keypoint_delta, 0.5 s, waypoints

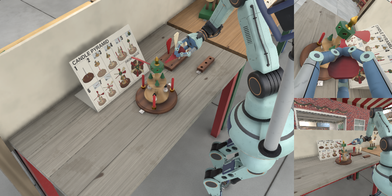R 142 903 1114, -78 25 -58, -61 -7 79, 0, tips 0 -7 145, 6 2 145, -8 6 147. Base. Camera 1149, -1 74 67, 100 1 0

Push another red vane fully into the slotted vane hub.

R500509484500479489477481531t500520486i474487478m529483476
